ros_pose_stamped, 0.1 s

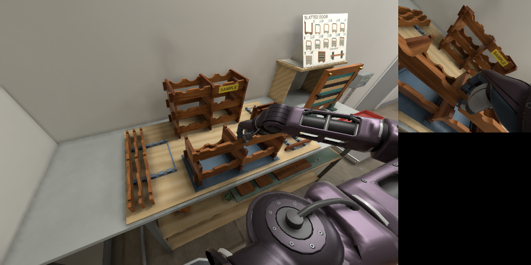R 295 -453 1014, -1 -6 -100, 93 -38 1, 6, tips 13 29 104, 20 48 105, 6 48 105, -9 36 47, -18 33 46. Base. Head -42 42. Camera 112 -60 1416, 56 -49 -67, -66 -75 0
pose: {position: {x: 0.2948, y: -0.4534, z: 1.0143}, orientation: {x: 0.830, y: 0.557, z: -0.019, w: 0.022}}
gripper: {position: 0.0065}
thumb: {thumb_x: 0.0128, thumb_y: 0.0290, thumb_z: 0.1042}
index: {index_x: 0.0201, index_y: 0.0477, index_z: 0.1053}
middle: {middle_x: 0.0058, middle_y: 0.0484, middle_z: 0.1051}
ring: {ring_x: -0.0089, ring_y: 0.0361, ring_z: 0.0474}
little: {little_x: -0.0175, little_y: 0.0331, little_z: 0.0465}
base: {forward: 0.0000, left: 0.0000, turn_left: 0.000}
head: {pan: -0.727, tilt: 0.734}

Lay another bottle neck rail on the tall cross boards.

pose: {position: {x: 0.2947, y: -0.4535, z: 1.0129}, orientation: {x: 0.830, y: 0.557, z: -0.020, w: 0.023}}
gripper: {position: 0.0000}
thumb: {thumb_x: 0.0150, thumb_y: 0.0517, thumb_z: 0.0945}
index: {index_x: 0.0176, index_y: 0.0352, index_z: 0.1001}
middle: {middle_x: 0.0040, middle_y: 0.0377, middle_z: 0.0994}
ring: {ring_x: -0.0091, ring_y: 0.0362, ring_z: 0.0471}
little: {little_x: -0.0170, little_y: 0.0331, little_z: 0.0468}
base: {forward: 0.0000, left: -0.0001, turn_left: 0.000}
